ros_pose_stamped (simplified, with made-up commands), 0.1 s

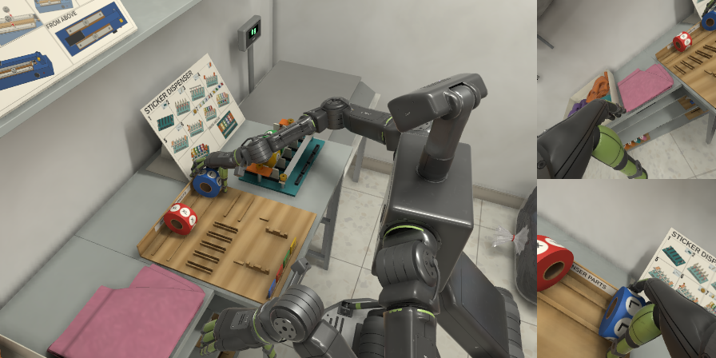R 647 -128 834, 34 12 -93, 94 -4 34, 96, tips 15 -12 123, 24 106 124, 6 106 125, -10 40 66, -21 40 59. L 311 440 1019, -1 0 -100, -100 0 1, 96, tips 15 12 123, 21 -106 124, 4 -106 125, -13 -107 122, -28 -104 102. Base. Camera 147 783 1792, 23 -70 -68, -95 -31 0
right_pose: {position: {x: 0.6474, y: -0.1283, z: 0.8342}, orientation: {x: 0.701, y: 0.689, z: 0.165, w: 0.078}}
right_gripper: {position: 0.0960}
right_thumb: {thumb_x: 0.0146, thumb_y: -0.0118, thumb_z: 0.1231}
right_index: {index_x: 0.0236, index_y: 0.1056, index_z: 0.1240}
right_middle: {middle_x: 0.0060, middle_y: 0.1064, middle_z: 0.1251}
right_ring: {ring_x: -0.0096, ring_y: 0.0402, ring_z: 0.0655}
right_little: {little_x: -0.0215, little_y: 0.0395, little_z: 0.0593}
left_pose: {position: {x: 0.3112, y: 0.4398, z: 1.0191}, orientation: {x: 0.707, y: -0.707, z: -0.003, w: 0.005}}
left_gripper: {position: 0.0960}
left_thumb: {thumb_x: 0.0151, thumb_y: 0.0120, thumb_z: 0.1231}
left_index: {index_x: 0.0211, index_y: -0.1057, index_z: 0.1242}
left_middle: {middle_x: 0.0040, middle_y: -0.1062, middle_z: 0.1253}
left_ring: {ring_x: -0.0126, ring_y: -0.1069, ring_z: 0.1215}
left_little: {little_x: -0.0282, little_y: -0.1044, little_z: 0.1022}
base: {forward: 0.0000, left: 0.0000, turn_left: 0.000}

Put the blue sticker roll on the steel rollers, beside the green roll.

right_pose: {position: {x: 0.6477, y: -0.1281, z: 0.8338}, orientation: {x: 0.701, y: 0.689, z: 0.166, w: 0.079}}
right_thumb: {thumb_x: 0.0147, thumb_y: -0.0112, thumb_z: 0.1240}
right_ring: {ring_x: -0.0096, ring_y: 0.0402, ring_z: 0.0656}
right_little: {little_x: -0.0213, little_y: 0.0395, little_z: 0.0594}
left_pose: {position: {x: 0.3111, y: 0.4399, z: 1.0191}, orientation: {x: 0.707, y: -0.707, z: -0.003, w: 0.004}}
base: {forward: 0.0002, left: -0.0001, turn_left: 0.000}
